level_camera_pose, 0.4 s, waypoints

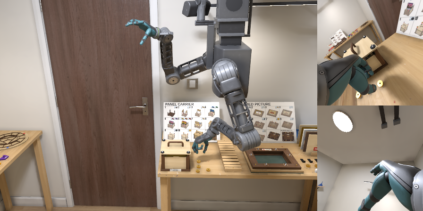R -125 157 1530, -61 34 -71, -48 -88 -1, 96, tips 15 -12 123, 21 106 124, 4 106 125, -13 107 122. L 242 905 1577, -1 100 0, 100 1 -9, 28, tips 15 -25 125, 24 -68 125, 6 -69 125, -10 -40 66. Base. Camera 992, -1 35 94, 100 3 0
R469539633439534429452412499096t500500500i500500500m500500500r500500500 L560726644499600500600501491028t500500500i500500500m500500500r500500500 B500500500

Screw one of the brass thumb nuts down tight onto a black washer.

L560738644499600500600501493028t500500499
